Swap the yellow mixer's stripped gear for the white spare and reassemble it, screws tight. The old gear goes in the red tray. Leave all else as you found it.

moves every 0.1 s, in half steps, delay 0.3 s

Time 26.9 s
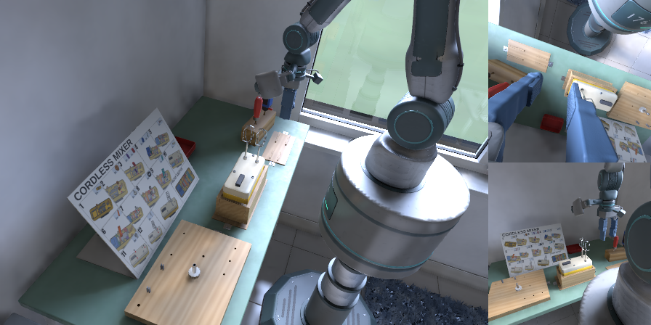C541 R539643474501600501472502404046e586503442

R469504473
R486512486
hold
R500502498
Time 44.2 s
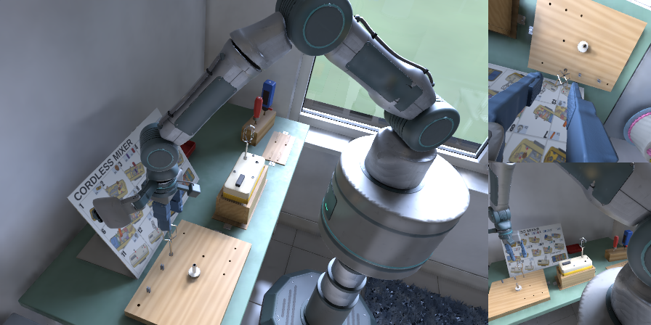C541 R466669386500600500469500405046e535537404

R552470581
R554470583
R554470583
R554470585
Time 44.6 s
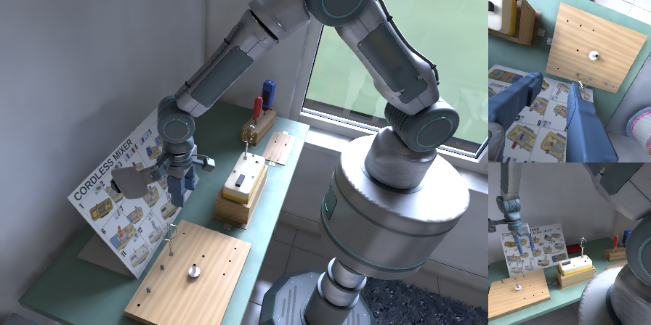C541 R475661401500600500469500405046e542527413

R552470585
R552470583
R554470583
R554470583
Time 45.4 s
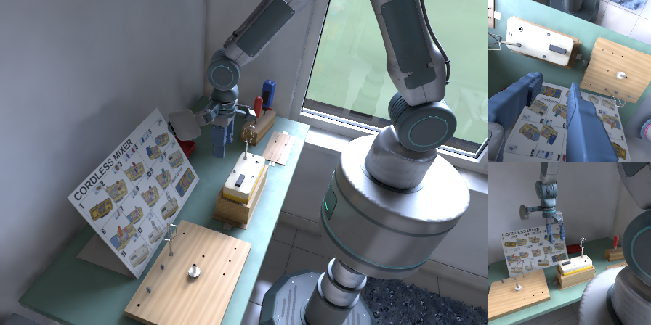C541 R497649437500600500469500405046e561512431

R550482579
R542490565
R533498551
R521506532
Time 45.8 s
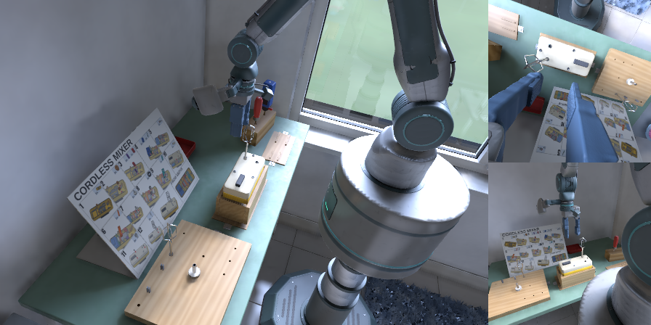C541 R508644456499600499469499405046e570508438

R510512514
hold
R502502500
R502498498
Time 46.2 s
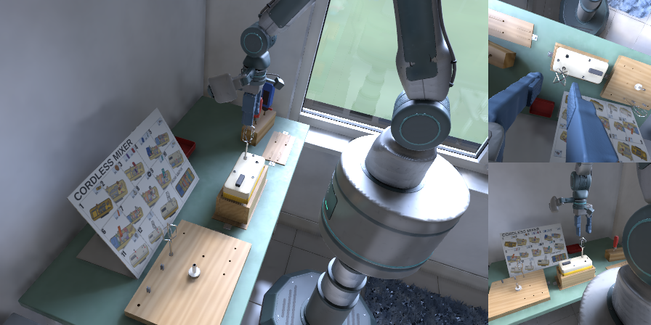C541 R514644466500600499469499405046e571508441

hold
hold
hold
hold
R500498496
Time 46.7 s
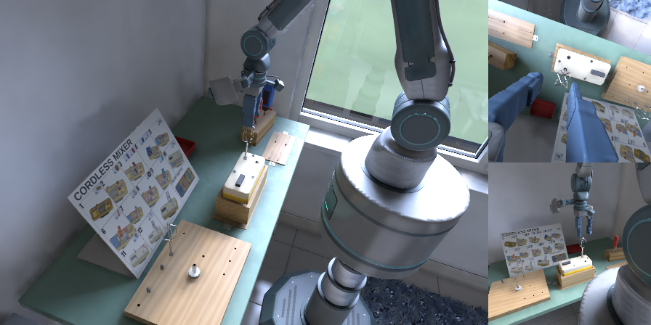C541 R514645466500600500469500405046e571508441

hold
hold
hold
hold
hold
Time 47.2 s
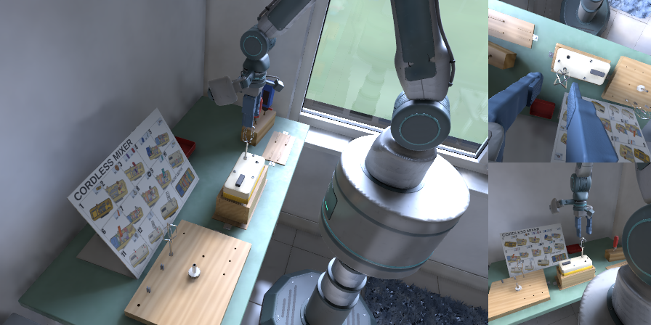C541 R513645465500600500469500405046e571508441

hold
R504510498
R504524498
R504542498
R502550498
R502546498
R504536500
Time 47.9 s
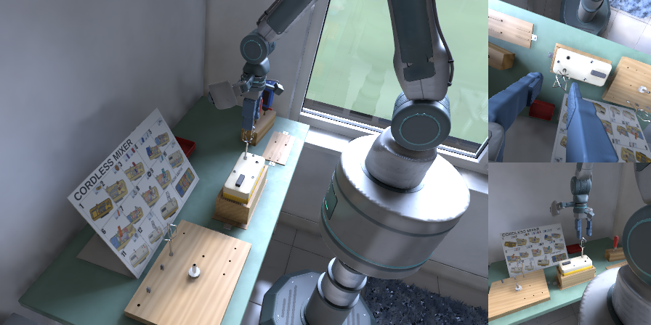C541 R514651465500600500469500405046e567511443

R504524502
R504514504
R502506502
R502500500
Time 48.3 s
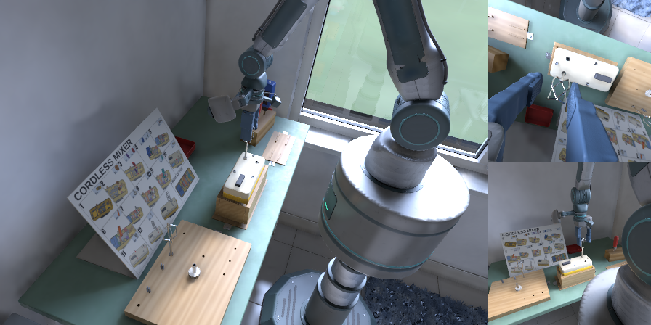C541 R514660466500600500469500405046e561515446

hold
R502498498500502500460
R502498498500502500460
R502498500500500500460
R502496500500498500460
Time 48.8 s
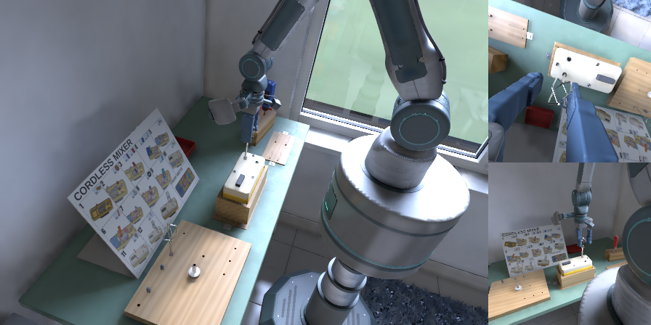C541 R514661466500600500469500405046e560515446

R502496498500500500472
hold
hold
hold
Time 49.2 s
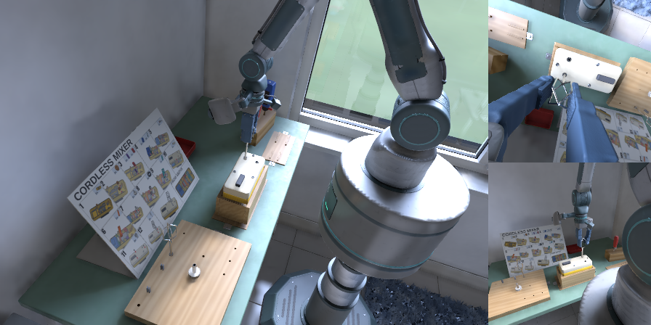C541 R514661466500600500469500405027e560515446

R506494498500454500500
R512492498500406500500
R516490500498390500500
R514492502498404500500
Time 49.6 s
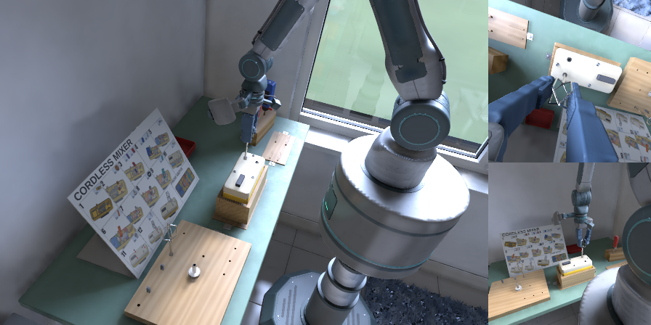C541 R514661466500600500472500404027e561515446

R504494500500482500500
R494494496502566498500
R488494496502604498500
R488494498502610502500
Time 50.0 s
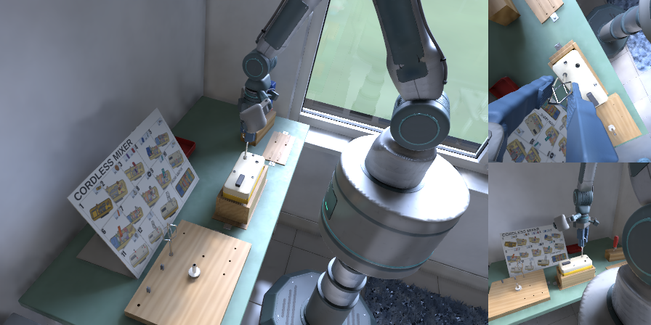C541 R517660466499600499540500409027e562514446

R490494502502610502500
R490494504500612502500
R492492506502612502500
R494492506502594502500
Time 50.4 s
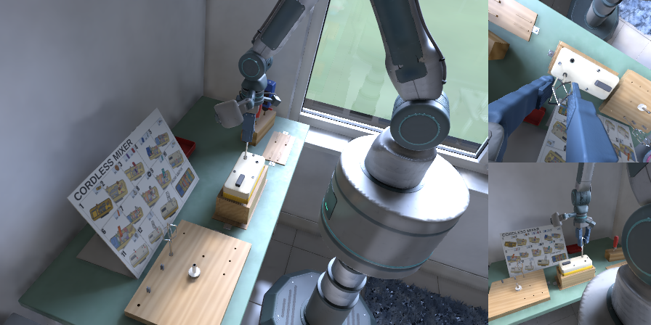C541 R514660466501600500466500406027e561515446

R500492500502516502500
R506494494500434502500
R512494490500396500500
R512494492500396500500
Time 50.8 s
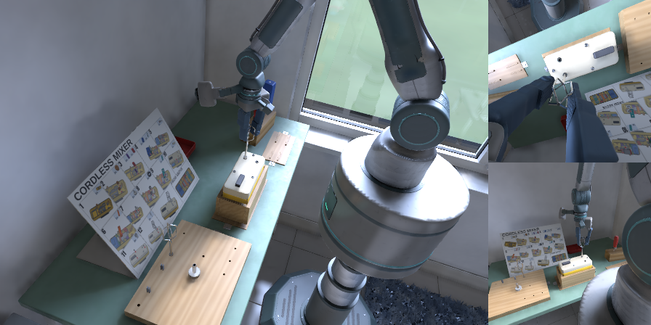C541 R512660468500600500413500450027e561515446

R508494494500436500500
R504494498500478498500
hold
hold
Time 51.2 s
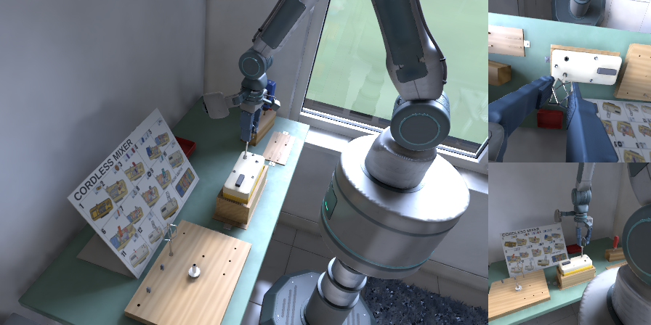C541 R514659466499600500466500406027e562514446

hold
R508494498500454500500
R514494498500408500500
R516494500500392500500
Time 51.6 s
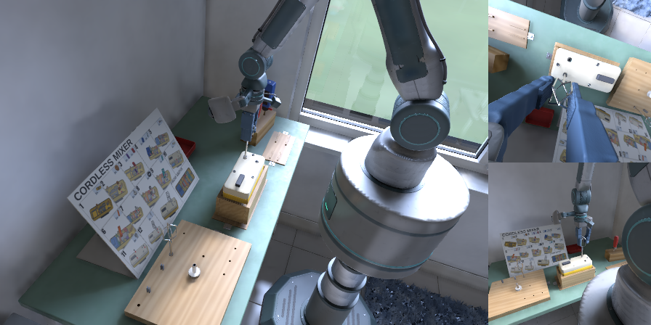C541 R514659466500600500469500405027e561515446

R514494502500406498500
R504494500500482498500
R494494496500566498500
R488496496502604500500
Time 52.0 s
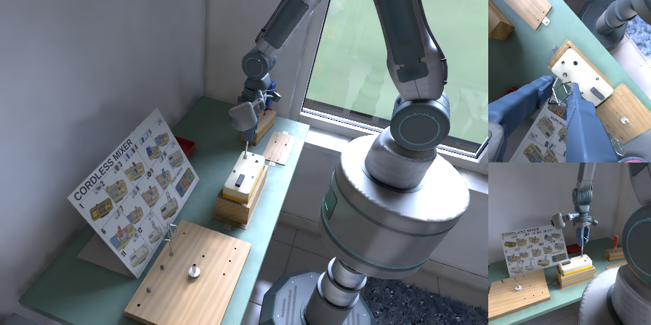C541 R516659466499600500532500405027e563514446

R490496498502610502500
R490494502502610502500
R490494504500612502500
R492496506502612502500
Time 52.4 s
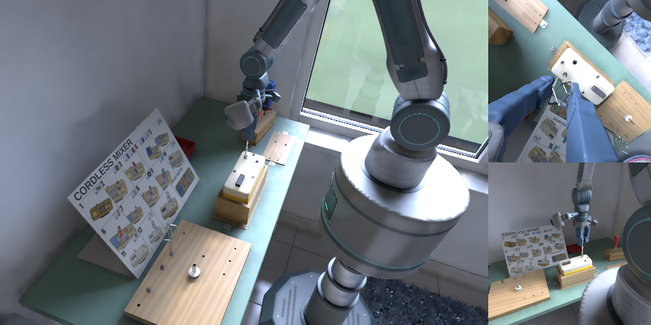C541 R515659466501600500486501401027e561514445

R494496506502594500500
R500496500500516500500
R506496492500434502500
R512496490500396502500
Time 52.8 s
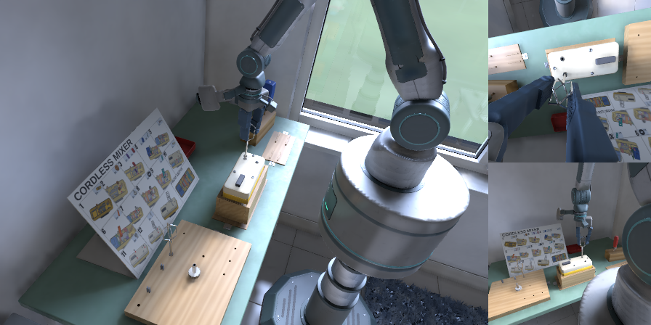C541 R512659467500600500418500443027e561515446

R512496492500398500500
R508496496498436498500
R504498498
hold
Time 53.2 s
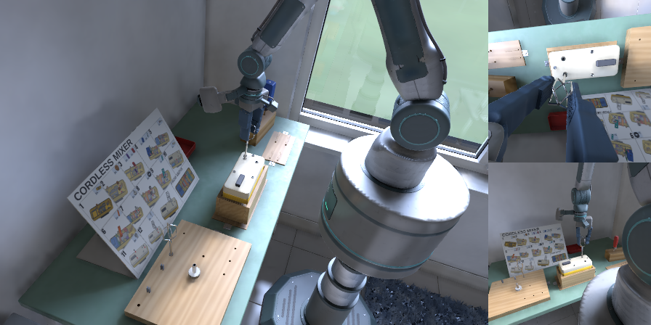C541 R513659466500600501451500413027e562514445

R504498498500500500500
hold
R504496498500494500500
R506494496500468500500
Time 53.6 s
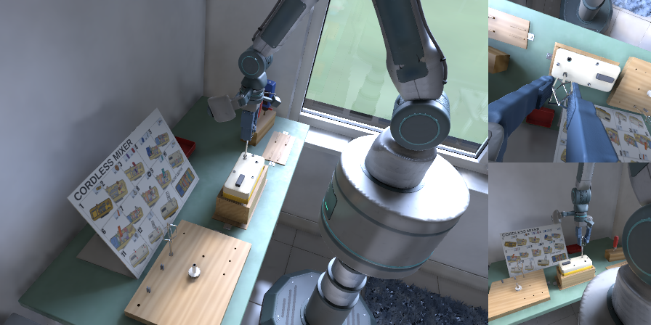C541 R514659466500600500468500405027e562514445

R508488496500448500500
R504484498500490500500
R496482500500548500500
R492480502500576500500
